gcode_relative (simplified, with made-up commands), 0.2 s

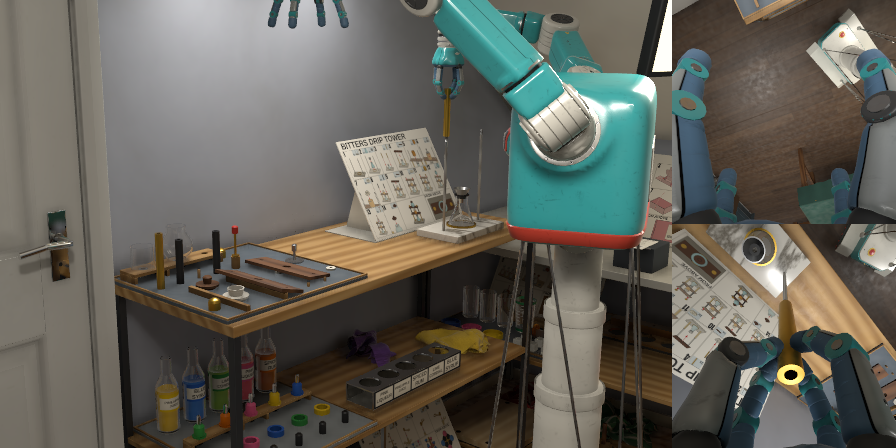R 414 -544 1263, 0 0 -100, 37 93 0, 11, tips 0 -10 123, 16 0 123, 0 15 123, -10 0 123. L 502 239 1465, 0 0 -100, 0 -100 0, 126, tips 0 73 123, 73 0 123, 0 -73 123, -73 0 123. Base. Camera -142 1828 1493, 34 -91 -24, -94 -35 0

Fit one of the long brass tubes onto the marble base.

T1 G91 G1 X0.1 Y-0.3 Z-4.7 A0.0 B0.0 C0.0 S0.0
